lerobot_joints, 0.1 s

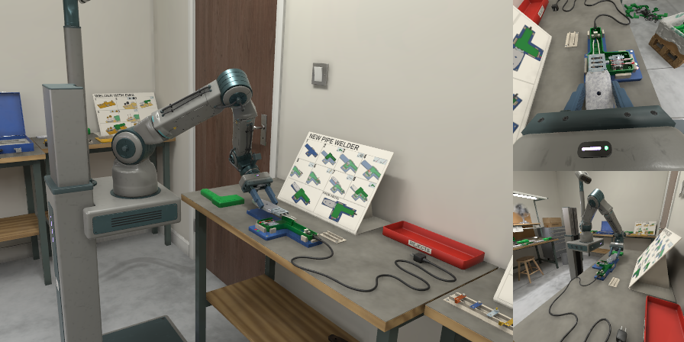R joints 44 55 48 125 79 -89 161, 460 -207 61, 2 -81 -58, -100 -3 1, 50. Torso joints 513. Base. Camera -381 -1398 575, 53 80 -26, 84 -54 4
{"j1.pos": 43.8, "j2.pos": 55.1, "j3.pos": 47.6, "j4.pos": 125.5, "j5.pos": 79.3, "j6.pos": -88.8, "j7.pos": 161.1, "grip.pos": 46, "t1.pos": 513.5, "forward.pos": 0.0, "left.pos": 0.0, "turn_left.pos": 0.0}

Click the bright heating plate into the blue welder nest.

{"j1.pos": 43.8, "j2.pos": 55.5, "j3.pos": 47.1, "j4.pos": 125.7, "j5.pos": 78.8, "j6.pos": -88.7, "j7.pos": 161.6, "grip.pos": 33, "t1.pos": 513.5, "forward.pos": 0.0, "left.pos": 0.0, "turn_left.pos": 0.0}
